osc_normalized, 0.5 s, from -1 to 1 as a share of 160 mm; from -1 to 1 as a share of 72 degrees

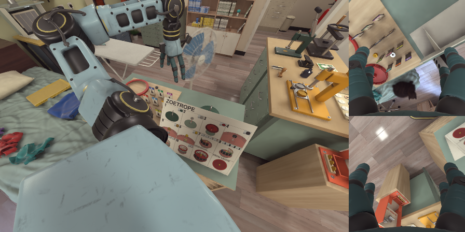R 418 -215 404, 0 0 -100, 0 100 0, 112, tips 19 -66 131, 19 66 131, -19 66 131, -19 -66 131. L 331 479 362, 0 0 -100, 0 -100 0, 112, tips 19 66 131, 19 -66 131, -19 -66 131, -19 66 131. Base. Head 59 54. Camera 91 64 670, 30 50 -81, 85 -52 0

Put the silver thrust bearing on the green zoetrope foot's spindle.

[0.000, 0.000, 0.000, 0.000, 0.000, 0.000, -1.00, 0.000, 0.000, 0.000, 0.000, 0.000, 0.000, 0.000, 0.000, 0.000, 0.000, 0.000, 0.000, -0.088, 0.389, -0.344, 0.002, -0.002, 0.103, -0.41, 0.000, -0.131, 0.002, 0.000, 0.126, 0.003, 0.000, 0.126, 0.003, 0.000, -0.126, 0.003, 0.000, 0.000, 0.000, 0.000, 0.000]
